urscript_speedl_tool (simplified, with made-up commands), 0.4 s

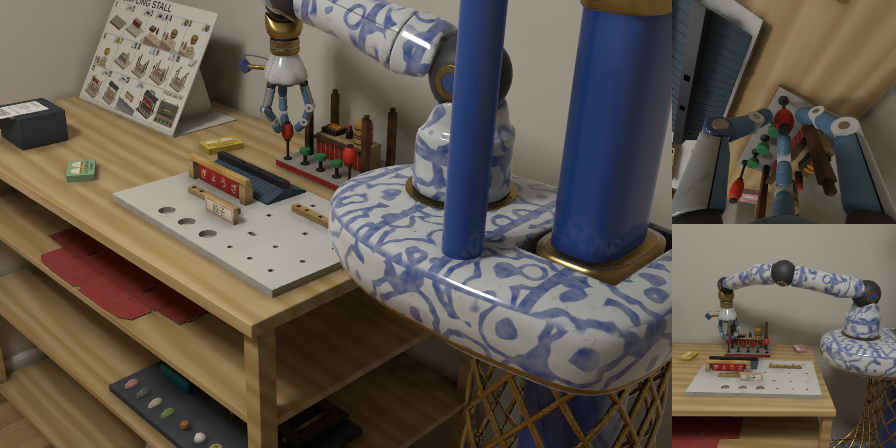R -94 551 1643, 2 100 1, 74 -2 68, 31, tips 0 -24 147, 21 11 147, -20 12 147. Base. Camera 647, 1 43 90, 100 -1 0

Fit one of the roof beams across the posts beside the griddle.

speedl(in_tool([-0.088, -0.043, -0.128, 0.00, 0.00, 0.00]), a=5)
rq_move(188)
set_thumb([0.000, 0.000, 0.000])
set_index([0.000, 0.000, 0.000])
set_middle([0.000, 0.000, 0.000])
set_base([0.000, 0.000, 0.000])
